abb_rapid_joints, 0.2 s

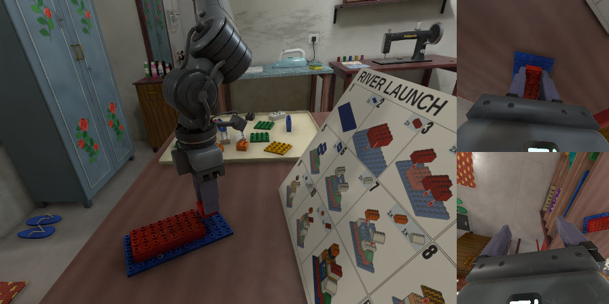R joints -22 4 -15 119 -15 -97 31, 280 -146 213, 0 0 -100, 0 100 0, 94. L joints 20 25 -38 63 -55 -51 -4, 425 246 59, 0 0 -100, 100 9 0, 30. Torso joints 662. Base. Camera 809 172 351, -85 28 -45, 35 93 -9
T_ROB_R: MoveAbsJ [-22.3,4.4,-15.3,119.3,-15.5,-96.9,31.2], vmax, fine, tool0;
T_ROB_R: g_MoveTo 94.0;
T_ROB_L: MoveAbsJ [19.8,24.8,-38.0,62.8,-54.5,-50.6,-4.4], vmax, fine, tool0;
T_ROB_L: g_MoveTo 30.2;
Set_torso [662.2];
Set_base [0.0,0.0,0.0];

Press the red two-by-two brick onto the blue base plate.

T_ROB_L: MoveAbsJ [19.9,24.7,-38.2,62.3,-54.0,-50.4,-4.8], vmax, fine, tool0;
T_ROB_L: g_MoveTo 19.2;
Set_base [0.1,0.0,0.0];
